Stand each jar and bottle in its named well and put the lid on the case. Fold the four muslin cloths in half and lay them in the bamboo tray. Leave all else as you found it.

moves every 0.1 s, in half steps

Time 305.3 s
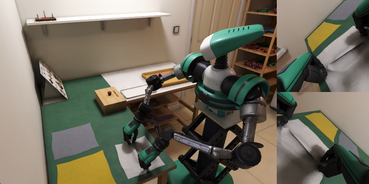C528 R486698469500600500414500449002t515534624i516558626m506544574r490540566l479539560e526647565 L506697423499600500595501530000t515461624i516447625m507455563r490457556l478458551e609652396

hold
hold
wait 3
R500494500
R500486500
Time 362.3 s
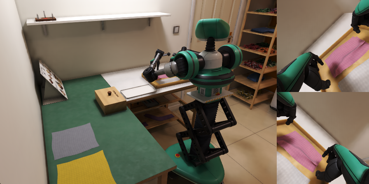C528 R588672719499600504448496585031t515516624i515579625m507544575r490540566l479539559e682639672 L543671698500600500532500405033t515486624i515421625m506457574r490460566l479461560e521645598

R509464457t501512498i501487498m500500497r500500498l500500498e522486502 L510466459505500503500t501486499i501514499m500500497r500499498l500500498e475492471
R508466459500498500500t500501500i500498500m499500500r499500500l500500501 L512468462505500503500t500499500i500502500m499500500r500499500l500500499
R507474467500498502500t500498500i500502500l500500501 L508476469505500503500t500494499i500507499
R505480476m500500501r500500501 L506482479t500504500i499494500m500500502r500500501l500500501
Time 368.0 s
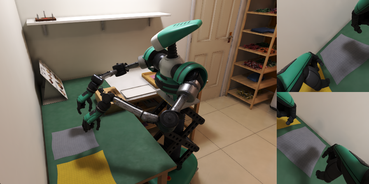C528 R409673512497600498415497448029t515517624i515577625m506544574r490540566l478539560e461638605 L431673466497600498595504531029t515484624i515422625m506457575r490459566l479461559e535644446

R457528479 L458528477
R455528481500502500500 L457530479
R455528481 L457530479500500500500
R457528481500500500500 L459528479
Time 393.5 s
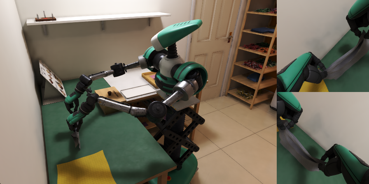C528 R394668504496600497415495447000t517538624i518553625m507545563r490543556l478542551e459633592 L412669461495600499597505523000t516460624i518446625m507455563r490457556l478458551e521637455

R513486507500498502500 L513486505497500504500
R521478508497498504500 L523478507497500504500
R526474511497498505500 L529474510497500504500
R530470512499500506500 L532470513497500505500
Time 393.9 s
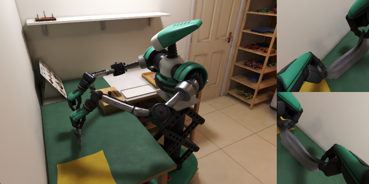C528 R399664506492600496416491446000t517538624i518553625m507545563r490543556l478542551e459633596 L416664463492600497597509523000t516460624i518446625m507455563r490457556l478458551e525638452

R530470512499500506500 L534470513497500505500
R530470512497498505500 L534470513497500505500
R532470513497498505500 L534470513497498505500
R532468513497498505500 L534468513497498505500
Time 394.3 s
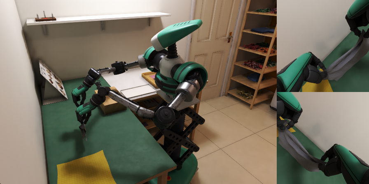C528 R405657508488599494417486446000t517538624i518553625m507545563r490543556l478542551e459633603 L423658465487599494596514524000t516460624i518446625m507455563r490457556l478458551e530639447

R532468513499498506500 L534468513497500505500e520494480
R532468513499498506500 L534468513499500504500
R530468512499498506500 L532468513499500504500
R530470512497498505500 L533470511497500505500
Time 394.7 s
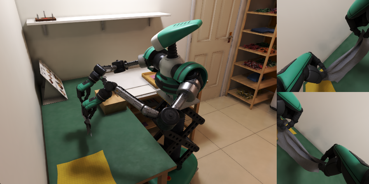C528 R411651511483598492419481445000t517538624i518553625m507545563r490543556l478542551e459632607 L430651468483598493595519524000t516460624i518446625m507455563r490457556l478458551e534639443

R530470512497498505500e500488522 L534468513497500505500
R530470512 L532470513497498505500
R528470512499500504500 L530472512497498504500
R523478509499500504500 L525478509497500504500
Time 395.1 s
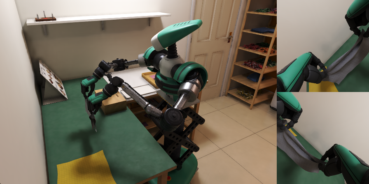C528 R417645513479597490420477445000t517538624i518553625m507545563r490543556l478542551e459630612 L437645470479597490594523524000t516460624i518446625m507455563r490457556l478458551e538638441

R515484507499498504500 L517482506
R507492504
R504498501 L502496500500500500500
hold
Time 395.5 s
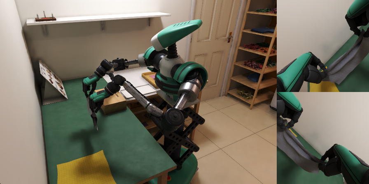C528 R419643514478597490421476444000t517538624i518553625m507545563r490543556l478542551e460630613 L438643471478597490594524524000t516460624i518446625m507455563r490457556l478458551e539638440

hold
hold
hold
R500498500 B500500499
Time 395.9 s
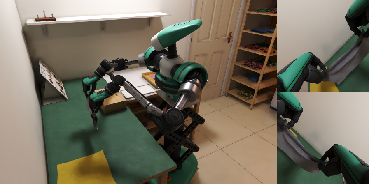C528 R419643514478597490421476444000t517538624i518553625m507545563r490543556l478542551e460630613 L438643471478597490594524524000t516460624i518446625m507455563r490457556l478458551e539638440

B498499494
B496497487
B494496479
B493495472
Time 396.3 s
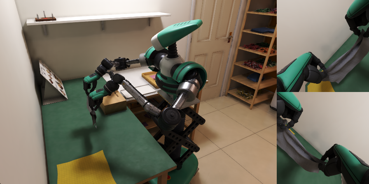C528 R418643520478597491419476447000t516538624i518553625m507545563r490543556l478542551e463630618 L436643476478597491595524520000t516460624i518446625m507455563r490457556l478458551e536638442

B491493465
B489492459
B487491453
B485490447
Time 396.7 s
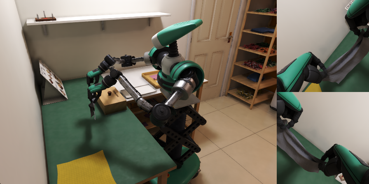C528 R419643546477597494412476458000t516538624i518553625m507545563r490543556l478542551e474630634 L430644500477597494597524507000t516460624i518446625m507455563r490457556l478458551e526638451

B484489441
B483489436
B481488431
B480487427
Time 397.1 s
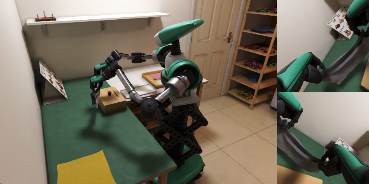C528 R423643576476597498406476474000t516538624i518553625m507545563r490543556l478542551e495630656 L428644529476597498597524491000t516460624i518446625m507455563r490457556l478458551e512638467

B479486424
B478485420
B477485417
B476485415
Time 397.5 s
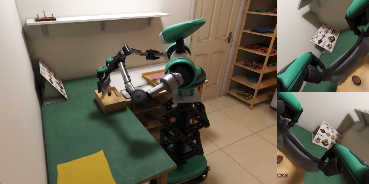C528 R442643622476597504403476499000t516538624i518553625m507545563r490543556l478542551e527630678 L433643575476597504591524466000t516460624i518446625m507455563r490457556l478458551e500638490

L502498498 B476485414
B476485413
B476485413
B476484413
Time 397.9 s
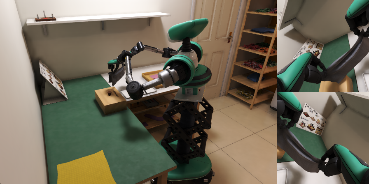C528 R466643656478597509405476521000t516538624i518553625m507545563r490543556l478542551e567630692 L448643612478597509581524447000t516460624i518446625m507455563r490457556l478458551e493638517

B476484414
B476485415
B477486418
B478486420
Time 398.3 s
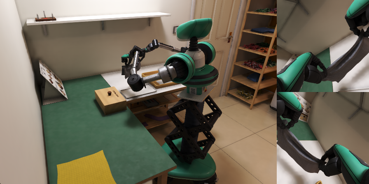C528 R502643686481597514413476543000t515539624i518553625m507545563r490543556l478542551e608630697 L473643648480597514566524428000t516460624i518446625m507455563r490457556l478458551e493638545

B479486423
B480486427
B481487431
B482488435
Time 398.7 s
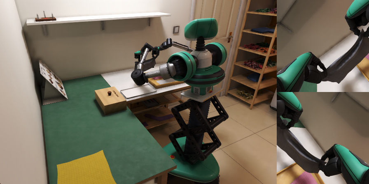C528 R542643706485597518426476563000t515539624i518553625m507545563r490543556l478542551e644630692 L505643676484597519546524415000t516460624i518446625m507455563r490457556l478458551e499638569

B483489440
B485490446
B487492452
B489493458
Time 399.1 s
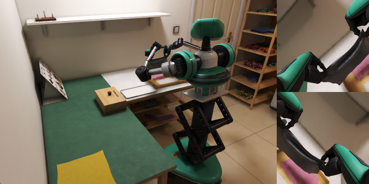C528 R570643713488597521437476574000t515539624i518553625m507545563r490543556l478542551e669630683 L529643689487597521533524409000t516460624i518446625m507455563r490457556l478458551e507638585

B491493465
B493494472
B494496478
B496497485
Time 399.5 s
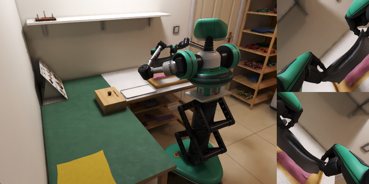C528 R584643716489597522443476578000t515539624i518553625m507545563r490543556l478542551e683630677 L541643695489597522525524406000t516460624i518446625m507455563r490457556l478458551e512638594

B498498492
hold
hold
hold
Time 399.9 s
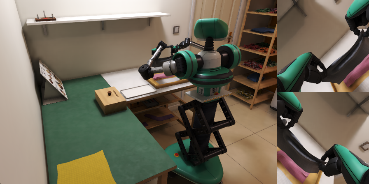C528 R585643716490597522443476579000t515539624i518553625m507545563r490543556l478542551e685630676 L542643696489597522525524406000t516460624i518446625m507455563r490457556l478458551e513638595

hold
hold
hold
hold
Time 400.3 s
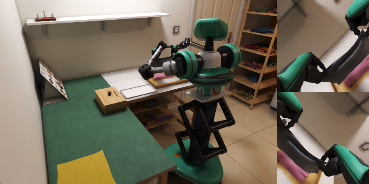C528 R585643716490597522443476579000t515539624i518553625m507545563r490543556l478542551e685630676 L543643696489597522525524406000t516460624i518446625m507455563r490457556l478458551e513638595

hold
hold
hold
hold
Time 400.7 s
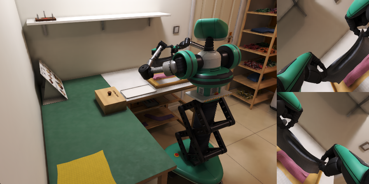C528 R585643716490597522443476579000t515539624i518553625m507545563r490543556l478542551e685630676 L542643696489597522525524406000t516460624i518446625m507455563r490457556l478458551e513638595

hold
hold
hold
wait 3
R498502508 L498502508
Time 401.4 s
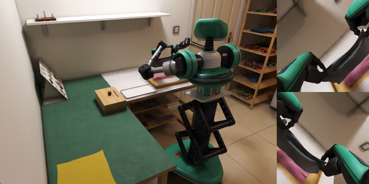C528 R585643716490597522443476579000t515539624i518553625m507545563r490543556l478542551e685630676 L542643696489597522525524406000t516460624i518446625m507455563r490457556l478458551e513638595

R497506516 L497504516
R494512527 L494506527
R495516536498500500500 L493508535498500500500
R494518542 L492512539
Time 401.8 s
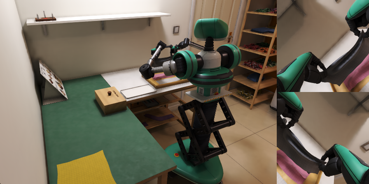C528 R584645721490597521443477579000t515539624i518553625m507545563r490543556l478542551e683631676 L541645701490597521525523406000t516460624i518446625m507455563r490457556l478458551e515638598

R492518541 L492512541
R492518541500502500500 L492512541500500500500
R492518541 L492510541500500498500
R491518543500500500500 L492512541
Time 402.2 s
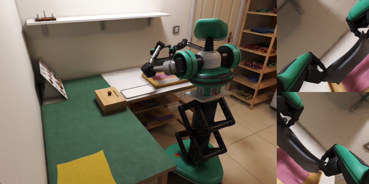C528 R583649729490597520444478580000t515539624i518553625m507545563r490543556l478542551e680631676 L540647709490597520525522406000t516460624i518446625m507455563r490457556l478458551e519637604

R493518544498500500500 L492512541500500500500
R493518544 L492512541498500500500
R492518541 L492512541
R492524537 L492518537
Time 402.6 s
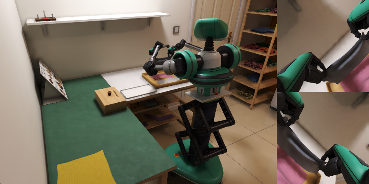C528 R581653738491598519443479580000t515539624i518553625m507545563r490543556l478542551e675632677 L538650718491598519525520405000t516460624i518446625m507455563r490457556l478458551e523636609

R493530533 L491522533
R492536527500502498500 L490528529
R492540521 L489534522
R493542515e490508498 L492540517
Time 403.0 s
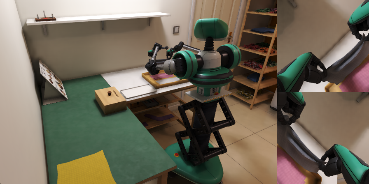C528 R579660744492598518444480580000t515539624i518553625m507545563r490543556l478542551e671633676 L537655725491598519525520405000t516460624i518446625m507455563r490457556l478458551e527636612

R496544511502500502500e496510497 L494542511
R498542508 L497540505502500500500
R500540502504500501500 L500538502
R500534498 L500532498502500500500
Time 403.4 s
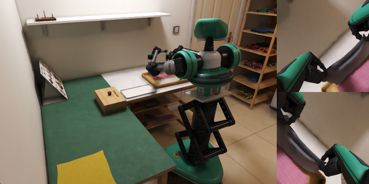C528 R578670747491598520444479580000t515539624i518553625m507545563r490543556l478542551e670636675 L536665727491598519525521405000t516460624i518446625m507455563r490457556l478458551e528639612

R501524496 L500522498
R500514498502500502500 L501516496502500502500e493504493
R503510496 L501512496504500503500
R503512495502500502500 L501512494
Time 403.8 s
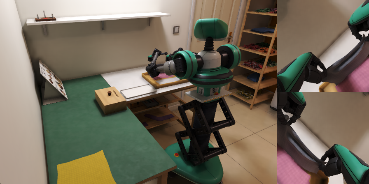C528 R578674746490597521444477580000t515539624i518553625m507545563r490543556l478542551e671638675 L536669727490597521524523406000t516460624i518446625m507455563r490457556l478458551e527641611

R503514495504500501500 L504518493504500501500
R504516493506500501500 L504520491505500503500
R504516489505500503500 L505522487505500503500
R507516487505500503500 L505520485507500504500
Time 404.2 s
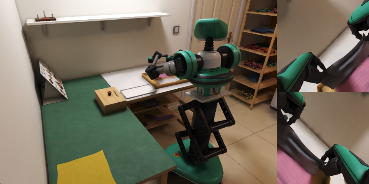C528 R579677745489597524444474579000t515539624i518553625m507545563r490543556l478542551e673641674 L536673725488596524524526407000t516460624i518446625m507455563r490457556l478458551e526644608

R507514485507500504500 L508520483507500504500
R507514485509500504500 L508518483509500504500
R507514485509500504500 L508516483509500504500
R507514485507500504500 L508518481507500504500
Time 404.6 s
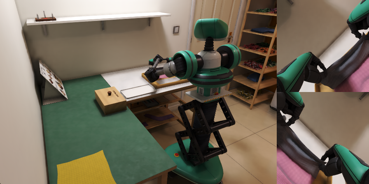C528 R580681742486594530445468577000t515539623i518554625m507545563r490543556l478542551e677644672 L538677722486594531523533409000t516460624i518446625m507455563r490457556l478458551e525649603

R508512483507500504500 L510516482507500504500
R508512483507498504500 L510518482507500504500
R509512484507498504500 L510516482507500504500
R508512483507500504500 L508516481507500504500
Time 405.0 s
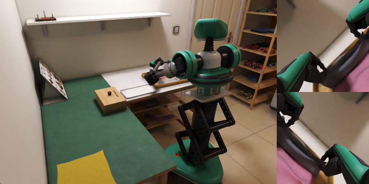C528 R582683739484592535446462575000t515539623i518554625m507545563r490543556l478542551e681647670 L540680718483592536523539411000t516460624i518446625m507455563r490457556l478458551e524653598

R508512483507500504500e516508491 L508516481507500504500
R508512483507500504500 L508516481507500504500
R508510483507500504500 L510514482507500504500
R508514483505500503500 L510518482505500503500
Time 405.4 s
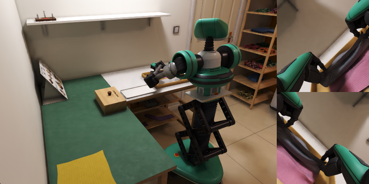C528 R583686736482590540447456573000t515539623i518554625m507545563r490543556l478542551e685650667 L541684714481589541522544413000t516460624i518446625m507455563r490457556l478458551e524656593

R508512483507500504500 L508516481505500503500
R508512483507500504500 L508514481505500503500
R508508483505500503500 L510514480507500504500
R508508483505500503500 L510514480507500504500
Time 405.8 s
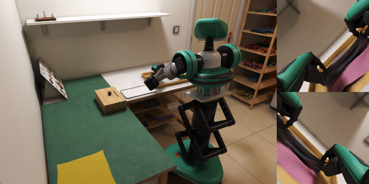C528 R585688733480587544448452571000t515539623i518554625m507545563r490543556l478542551e688653665 L543686711479587544521548415000t516460624i518446625m507455563r490457556l478458551e524659589

R508508481505500503500 L510514480505500503500e496508481
R509508484505500503500 L508512481505500503500
R508508483505500503500 L509510484
R507506487 L507508485504500503500
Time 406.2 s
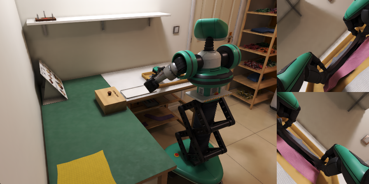C528 R586690730478585548449448569000t515539623i518554625m507545563r490543556l478542551e691655662 L545689707478585548520552417000t516460624i518446625m507455563r490457556l478458551e523661585

R504504491504500501500 L504506489
L503504495502500500500
hold
L500500500
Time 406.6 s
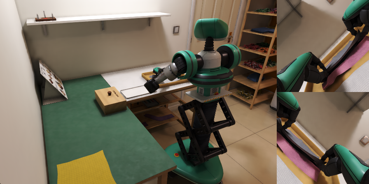C528 R587690728477584550449446567000t515539623i518554625m507545563r490543556l478542551e692656661 L546691705477584549519554418000t516460624i518446625m507455563r490457556l478458551e524662583

R500500498
hold
hold
R502500500
L502500500
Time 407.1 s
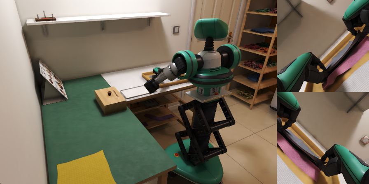C528 R587690728477584550449446567000t515539623i518554625m507545563r490543556l478542551e692656661 L546690705477584549519554418000t516460624i518446625m507455563r490457556l478458551e524662583

R502500500
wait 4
R500498498t502512496i501487495m500500501r500500501l500500501 Lt500488495i501513495m500500501r500500501
Rt501502499i499498498m500499505r500499504 L500498498t499499498i499502498m500501505r500501504l501501503
R503498496t500490501i497511500m500499509r500498508l501499504 Lt499511500i498489500m499499507r500502508l501503505
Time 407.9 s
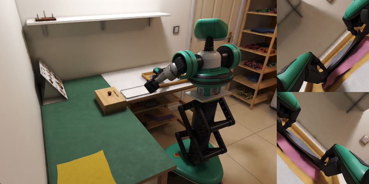C528 R587690728477584550449446567000t515539623i518554625m507544564r490542557l478542552e692656661 L546690705477584549519554418000t516461624i517446625m507455564r490458557l478459552e524662583

Rt500486501i497515500m499501507r500499505l501498505 L501496496t499515501i498485501m499501509r500501506l500502504
R502496498t500486501i498515501m499500504 Lt499515501i498485501r500500503
R500496498t500493500i499508500m500500502r500500502 Lt500507501i499493501m500501504r500500502l500500502
R500496498i500502500l500500502 L502498498t500502500i499498500r500500502
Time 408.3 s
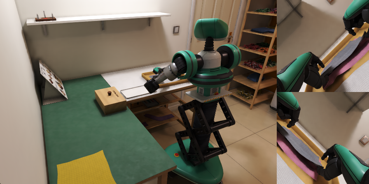C528 R588690727477584550449446567017t515525624i515569625m506544572r490541563l478540556e692656661 L546690705477584549519554418017t515476624i515431625m506456573r490459563l478461556e524662583

R501498496m500500502r500500502 L503496496
R504496493r500500502l500500502 L502496492r500500502l501500502
R506496489 L502494488r500501501
R509492484m500500501r500499501e514492501 L505492485r500501501
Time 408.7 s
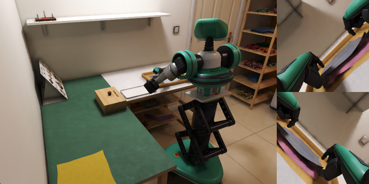C528 R588689726477584550449446568018t515524624i515570625m506544574r490541565l478540559e693656660 L547689703477584549519554418017t515476624i515431625m506456574r490459566l479461559e523662582

R510492480498500502500l501499501 L506490481498500500500l500500501
R513490478496500499500 L509490477496502499500
R513490476494500499500 L511490476494502499500
R511488474495500497500 L511488478495500497500
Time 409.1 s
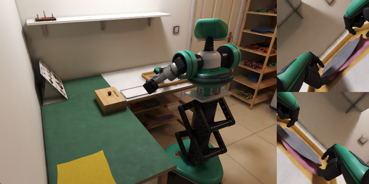C528 R591688721477585548449448569018t515524624i515569625m506544574r490540566l479539559e697654660 L548687699478585548519552417017t515476624i515431625m506456574r490460566l479461560e521662580

R511488476495500497500 L508484479495498497500
R508482481493500496500 L507480487491500496500
R507478487491500496500 L504476493489500496500
R504472493489500494500 L500472498487500493500
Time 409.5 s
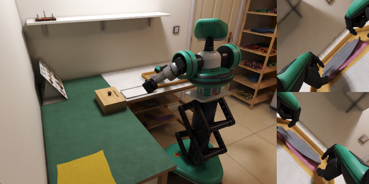C528 R593684717479588543448453571017t515524624i515569625m506544574r490540566l479539559e699652661 L550684695480588542521546414017t515476624i515431625m506456574r490460566l479461560e520660580

R501470496487500493500 L502470500487500493500
R500470498487500493500 L502470502487500493500e491480523
R502468498487500493500 L500470502489500494500e492478521
R500466500487500493500 L498470502489500496500
